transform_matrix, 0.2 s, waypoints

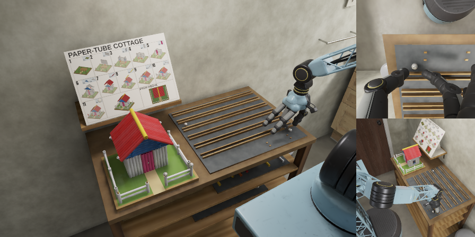R 545 -418 58, 1 1 -100, 12 99 1, 30, tips 0 -28 176, 30 125 157, 0 25 178, -30 125 157. Base. Camera -77 489 870, 70 -35 -62, -47 -88 -3
matrix: -0.993 0.121 0.005 0.545 0.121 0.993 0.008 -0.418 -0.004 0.009 -1.000 0.058; gripper: 0.030; thumb: 0.000 -0.028 0.176; index: 0.030 0.125 0.157; middle: 0.000 0.025 0.178; ring: -0.030 0.125 0.157
base: 0.000 0.000 0.000

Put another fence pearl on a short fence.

matrix: -0.992 0.125 0.002 0.542 0.125 0.992 -0.001 -0.419 -0.002 -0.001 -1.000 0.041; middle: 0.000 0.024 0.178; ring: -0.030 0.124 0.158
